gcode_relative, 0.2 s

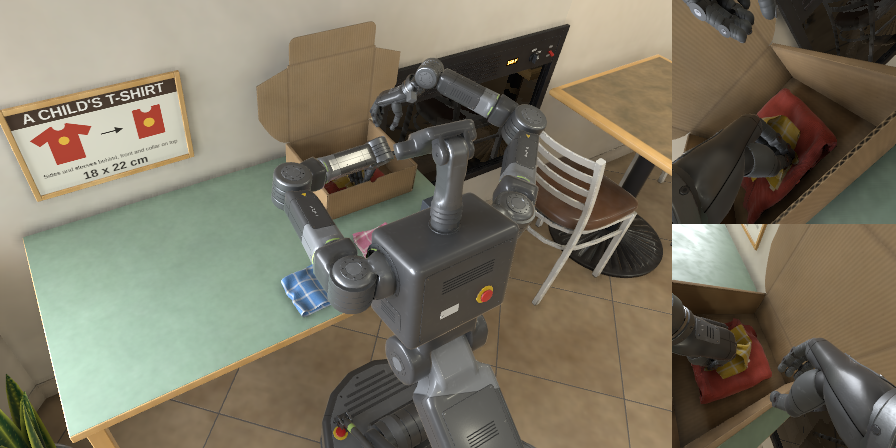R 599 -236 187, 0 0 -100, 79 61 0, 31, tips 15 24 125, 21 70 125, 4 70 125, -12 71 122, -27 73 110. L 535 -135 41, 0 0 -100, -98 21 0, 0, tips 14 -44 124, 23 -49 125, 4 -48 126, -13 -47 121, -28 -49 109. Base. Camera -522 639 1157, 59 -38 -71, -50 -87 4

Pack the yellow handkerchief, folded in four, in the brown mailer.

T1 G91 G1 X0.0 Y0.0 Z0.0 A0.0 B0.0 C0.0 S31.4
T2 G91 G1 X1.6 Y0.3 Z3.7
